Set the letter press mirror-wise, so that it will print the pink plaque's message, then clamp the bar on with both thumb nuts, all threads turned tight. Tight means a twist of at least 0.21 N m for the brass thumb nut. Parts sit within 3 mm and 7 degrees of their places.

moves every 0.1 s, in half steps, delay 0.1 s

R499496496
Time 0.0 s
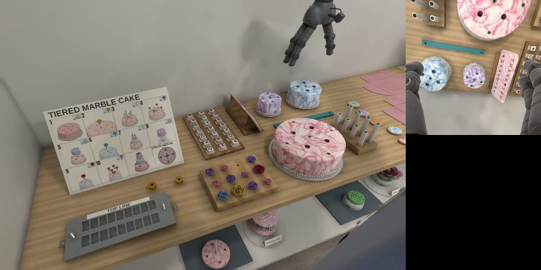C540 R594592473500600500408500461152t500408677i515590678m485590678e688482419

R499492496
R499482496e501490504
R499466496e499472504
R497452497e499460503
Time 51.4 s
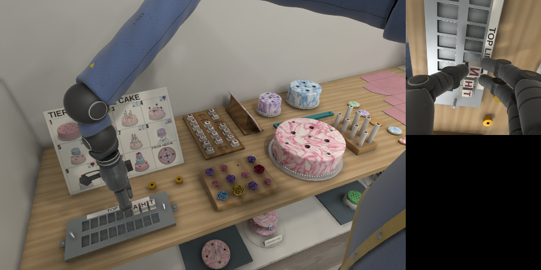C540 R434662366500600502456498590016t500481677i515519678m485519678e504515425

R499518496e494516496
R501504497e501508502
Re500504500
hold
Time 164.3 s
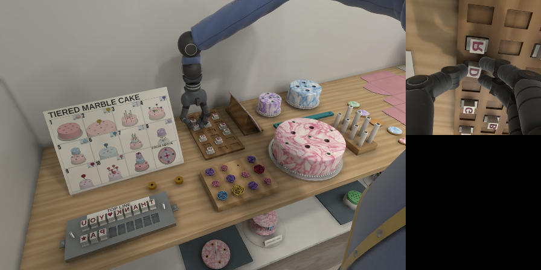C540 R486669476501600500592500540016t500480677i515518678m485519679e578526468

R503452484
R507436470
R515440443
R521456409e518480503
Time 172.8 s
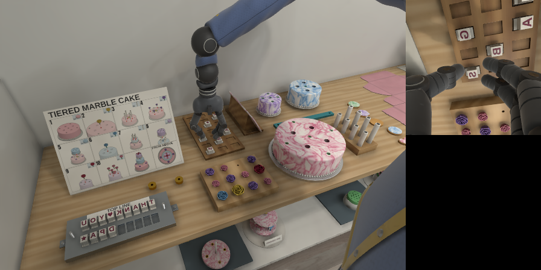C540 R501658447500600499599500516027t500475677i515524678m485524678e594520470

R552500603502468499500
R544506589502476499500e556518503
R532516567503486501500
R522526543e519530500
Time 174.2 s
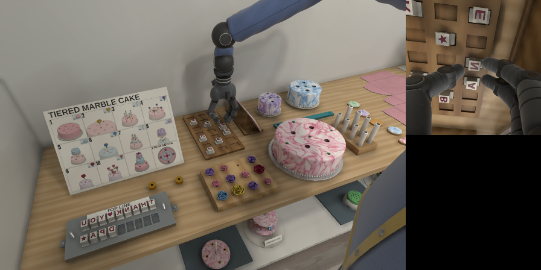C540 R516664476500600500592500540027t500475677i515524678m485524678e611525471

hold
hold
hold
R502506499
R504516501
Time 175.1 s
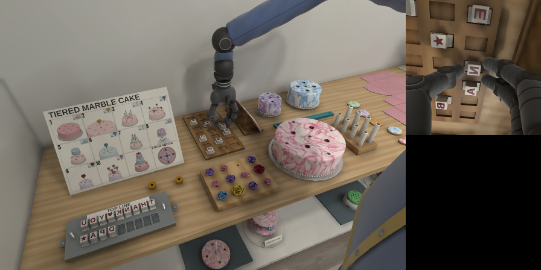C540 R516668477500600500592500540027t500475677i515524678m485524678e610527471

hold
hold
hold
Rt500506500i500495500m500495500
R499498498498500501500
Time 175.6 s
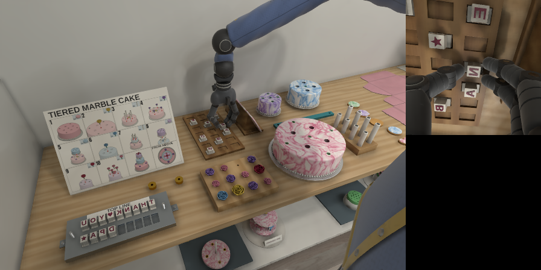C540 R516669477500600500592500540027t500475677i515524678m485524678e610528471

Rt500506500i500495500m500495500
R499498498500500500500t500506500i500494500m500495500
Rt500502499i500499499m500499499
Rt500505497i500497498m500497498
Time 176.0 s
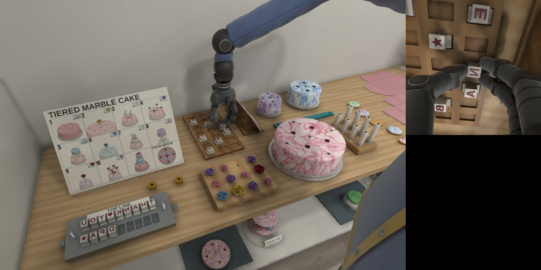C540 R516669477500600500592500540017t500480678i515519679m485520679e610528471

Rt500507497i500496498m500495498
R501496497
Rt500506498
hold
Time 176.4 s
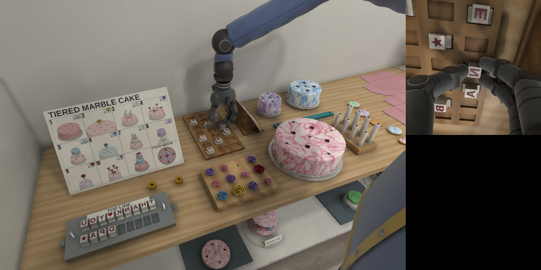C540 R516669477500600500592500540016t500481677i515519678m485520678e610528471

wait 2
R501488496
R500472494
R493452485
R485438473t500504499i500497499m500496499
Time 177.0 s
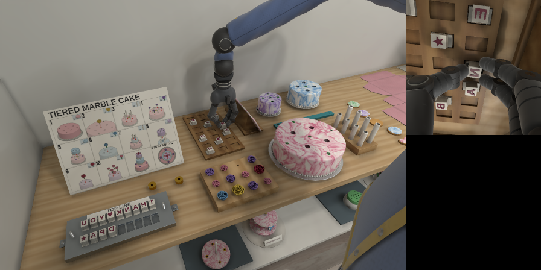C540 R516667476500600500592500540016t500481677i515519678m485520678e611527471

R469440451
R449454422e454480500
R436476401t500505498m500495498e428488498
R429490393t500504498e415496496
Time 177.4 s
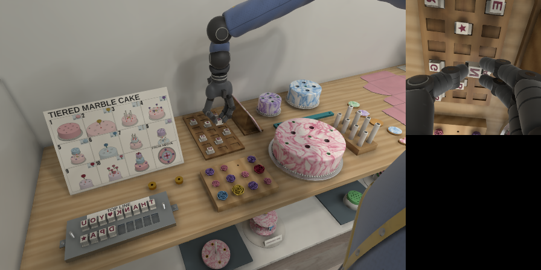C540 R509656467499600500592501540016t500481677i515519678m485520678e607523471

R428496389m500496499
R428494389
R431498390t500504499
R430498388e401508482
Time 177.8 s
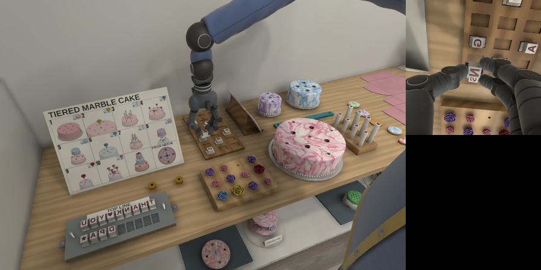C540 R494655444500600500592500540016t500481676i515519678m485520678e588522470

R429498391e400508478
R429496391e401512473
R428496389500516500500e400518470
R432498394500546500500e401520467
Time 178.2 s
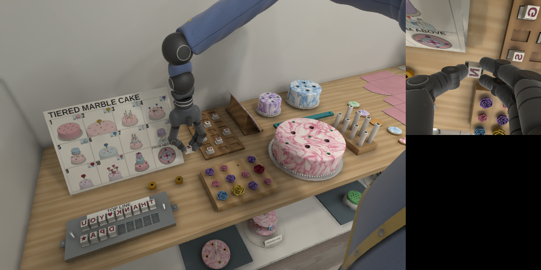C540 R478655421500600500592500540016t500481677i515519678m485520678e566524465

R432498394500568500500e404526462
R431498392500578500500t500505498m500495498e404532456
R429496391499580498500i500496499e404536449
R426496389497580499500t500506498e407534446
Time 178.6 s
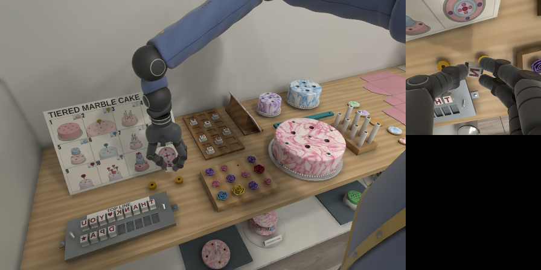C540 R464656398501600500600499498016t500481677i515519678m485520678e544529456

R429498391500580500500e407534440
R431500390500580500500e413538438
R427494391500580500500e410512430
R431504392498578501500e400476419
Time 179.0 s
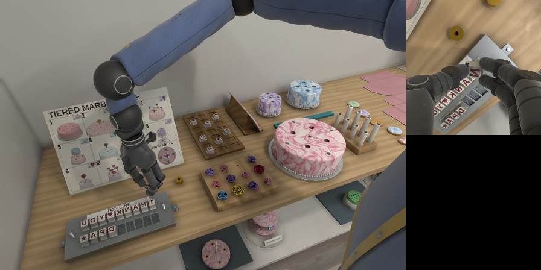C540 R448655375501600499582498443016t500481677i515518678m485520678e524535443

R437510405498566501500e415476425
R453526425500544500500e438512438
R469538449500524500500e464536459
R485540473e485534480
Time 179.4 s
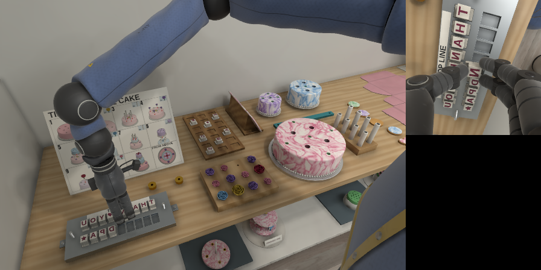C540 R435659355502600498547498412016t500481677i515518678m485520678e506533427

R497532490499502503500
hold
Rt500504499i500497499
Ri500498499m500496499
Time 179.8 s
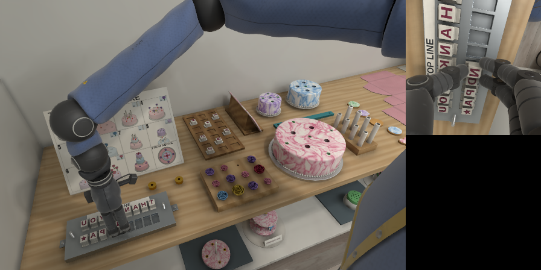C540 R432665352501600498543497410016t500481677i515518678m485520678e504538424

R501498496
hold
hold
hold
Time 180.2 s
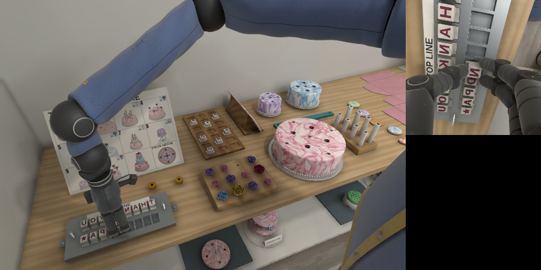C540 R432665352501600498544498410016t500481677i515518678m485520678e504538424

hold
hold
R503498497
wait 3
R500500500501500502500
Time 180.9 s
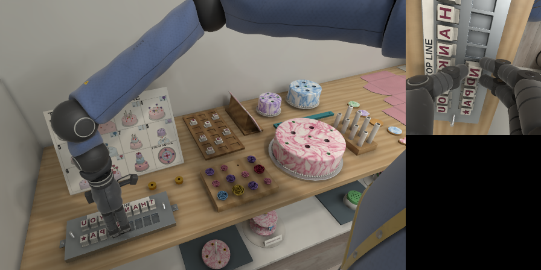C540 R433665352501600498544498410016t500481677i515519678m485520678e504538424

R500502500501500504500
R502504499
R501504497
R499506498
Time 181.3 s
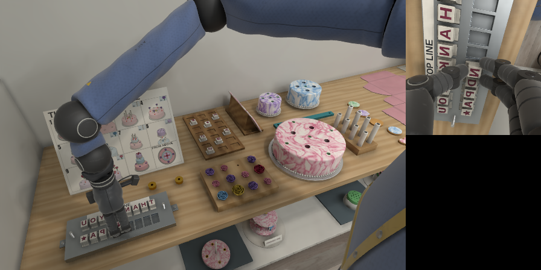C540 R433666352499600498544499410016t500481677i515519678m485520678e504539425

R499506496
R501506497
R501506497
R501504497
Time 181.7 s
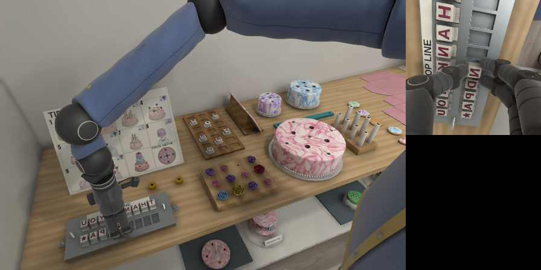C540 R433668352499600498544499410016t500481677i515518678m485520678e504540425

R501500497
hold
hold
Rt500502499i500499499m500498499
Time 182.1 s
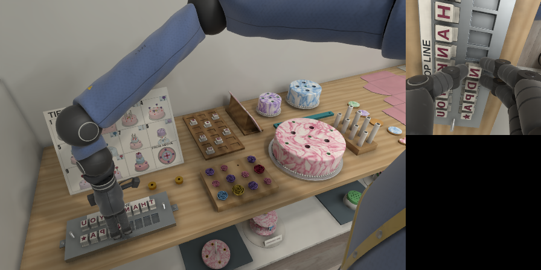C540 R433668352499600498544499410016t500481677i515518678m485520678e504541425

Rt500501500i500499500m500499500
Rt500498500i500502500m500502500
Rt500497500i500503500m500503500
Rt500496500i500504500m500504500
Rt500496500
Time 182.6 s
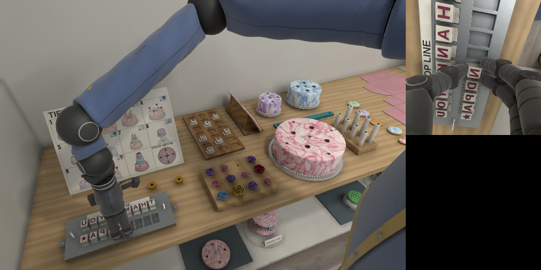C540 R433669352499600498544499410021t500478677i515521678m485522678e504541425

Rt500497500i500502500m500501500
hold
Ri500501500
hold
R502490499
R503474501
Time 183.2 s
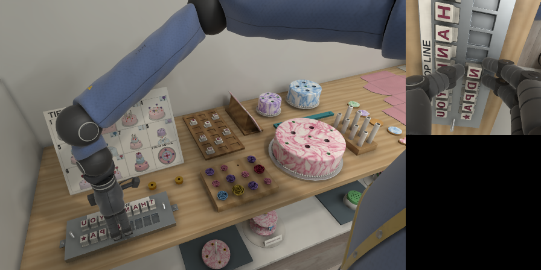C540 R433668352499600498544499410027t500475677i515523678m485524678e504541425

R510458511500498500500
R524450528500494500500
R545458553500484500500
R561472577502470499500e562462560
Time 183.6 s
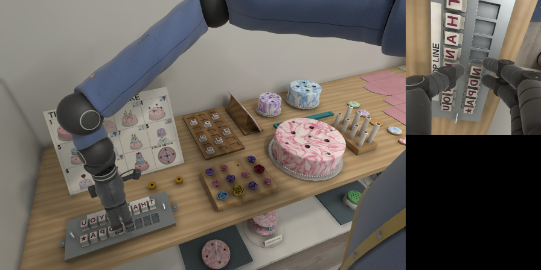C540 R435661355499600498545499411027t500475677i515524678m485524678e508536429

R574488592502462499500e572466567
R576494599500458500500e584470571
R581500600499456498500
R578492603501456497500
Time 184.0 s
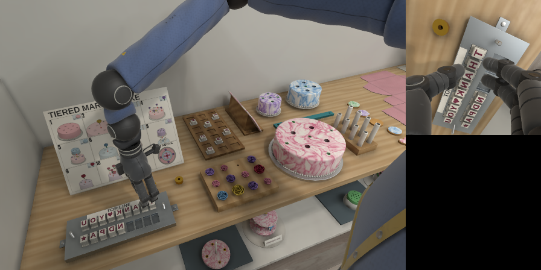C540 R450659374499600498566500425027t500475677i515524678m485524678e523529443

R580500598501458497500
R578498597502458499500e598480555
R579496601502456499500e598476548
R578496599502456499500e601476545
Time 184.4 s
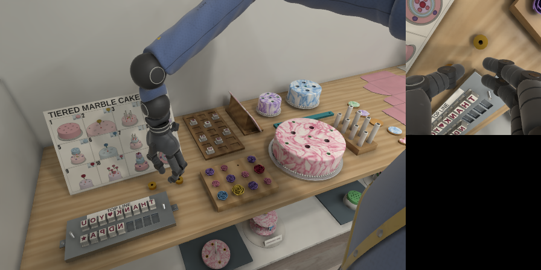C540 R466658397500600499587500450027t500475677i515524678m485524678e544523456

R578498599500458500500e603482540
R579498601500456500500
R579496601502456499500
R579496601502458499500
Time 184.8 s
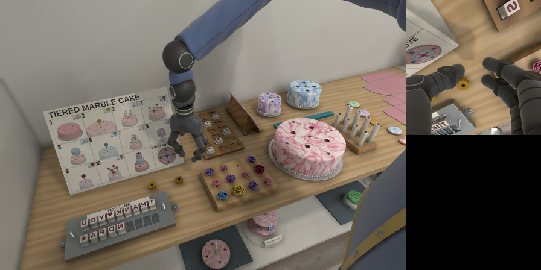C540 R483658419500600499598500481027t500475677i515524678m485524678e567519465

R579498601502458499500e599488520
R577496601502456499500e609500519
R576496599503456501500e614518515
R578500597502458499500e618538512
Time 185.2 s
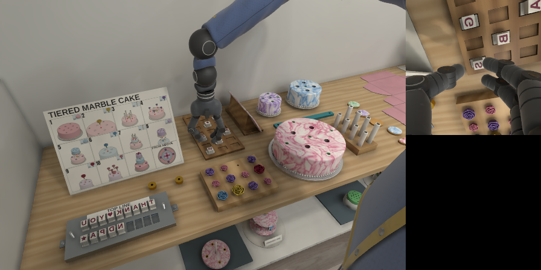C540 R500658441500600499599500512027t500475677i515524678m485524678e590517469

R574500592502464499500e601536505
R561508579502474499500e574520501
R546516559502484499500e546510500
R529524537
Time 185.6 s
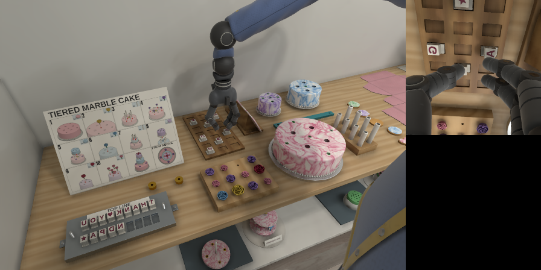C540 R516659461500600499593500538027t500475677i515524678m485524678e611523471

R516522518
R506512504
hold
hold
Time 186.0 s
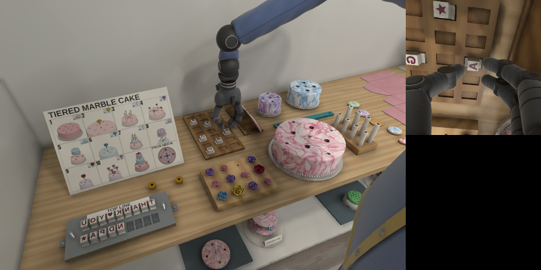C540 R520664467500600500592500540027t500475677i515524678m485524678e614524471

hold
hold
hold
R497496497
hold
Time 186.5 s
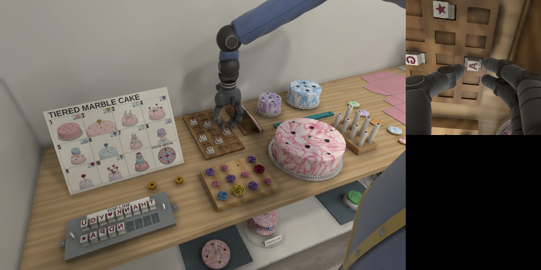C540 R520664466500600500592500540027t500475677i515524678m485524678e615524471

hold
hold
R501506497
R501516497499498503500
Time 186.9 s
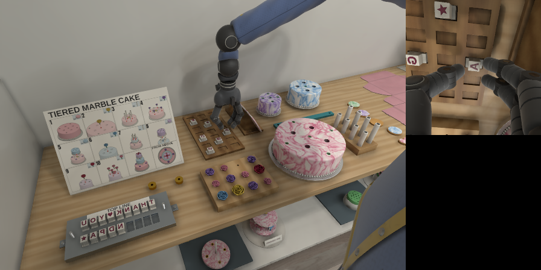C540 R519664466500600500592500540027t500475677i515524678m485524678e614524471

R501520497
R501518497
R499514498
R499508498
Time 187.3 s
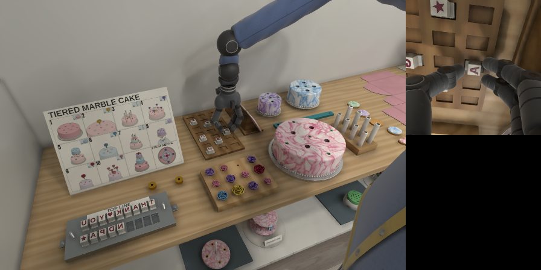C540 R519668466499600499591501541027t500475677i515524678m485524678e614526471

hold
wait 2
R501498497
hold
R501498497
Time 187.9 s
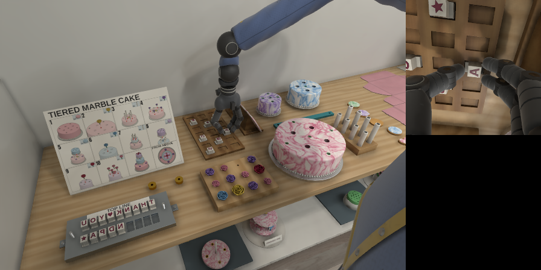C540 R519669467499600499591501541027t500475677i515524678m485524678e614527471

R501498497
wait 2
R501496497
Rt500505500i500496500m500496500
Rt500506500m500495500
R503498495t500506500i500496500m500495500
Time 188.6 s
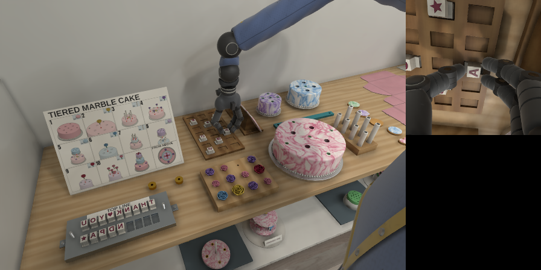C540 R519670467499600499591501541023t500477677i515522678m485523678e614527471

Rt500506500i500496500m500495500
R501496496t500501499i500496500m500500499
Rt500503499i500499500m500498499
R501496497t500506498i500498499m500496499
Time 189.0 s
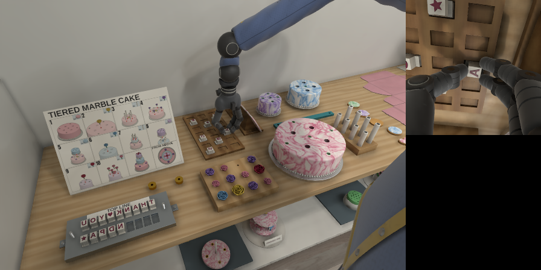C540 R520669466499600499591501541017t500480678i515519678m485520679e614527471

R499480498t500507498m500495499
R496462495t500505498
R487444481502506499500
R476436464502512499500
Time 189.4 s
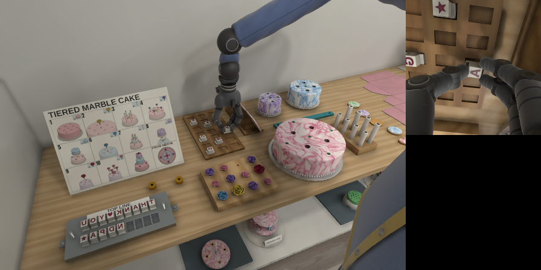C540 R519665466499600500591501540016t500482677i515519678m485521678e615526471

R454446435499524498500i500497499e456478502
R437466411499536498500t500505498m500494498e427486501
R424482396499542498500i500496499e405500497
R425494392499542498500e401512494
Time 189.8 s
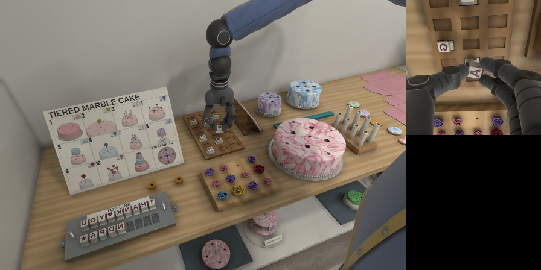C540 R508656451499600500598501521015t500482676i515519678m485521678e606521471

R423496393500544500500e400516490
R424498390500544500500m500493498e394516486
R426496389499544498500e394514484
R424496388497544499500e391516476
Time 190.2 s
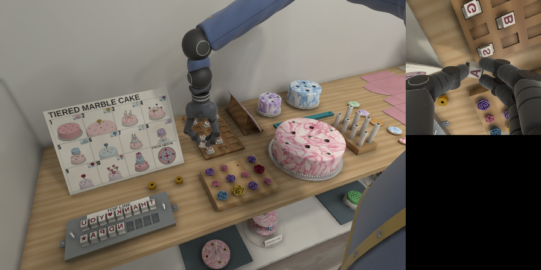C540 R492655429500600501599500489015t500482676i515518678m485520678e584524469

R422500389498544501500e392520472
R422498391500544500500e392522466
R423494393500542500500
R426500389498544501500
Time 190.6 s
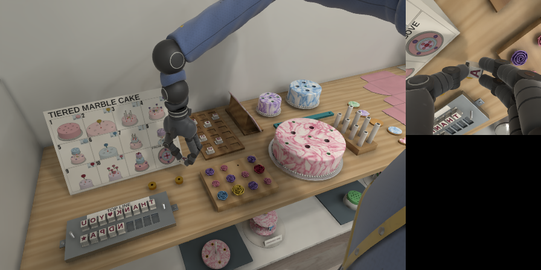C540 R475655406501600500591499458015t500482676i515517678m485520678e560526463

R422496391498544501500e398520451
R425498392500544500500
R424498390500544500500e395510437
R424496390498544501500e393490430
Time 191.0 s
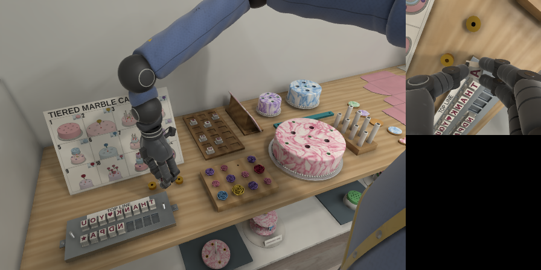C540 R459656383501600499573499431015t500482676i515517678m485520678e537531452

R424498394498542501500e398496426
R430506401500538500500e411520428
R443522415498530501500e435536441
R457536438499518503500
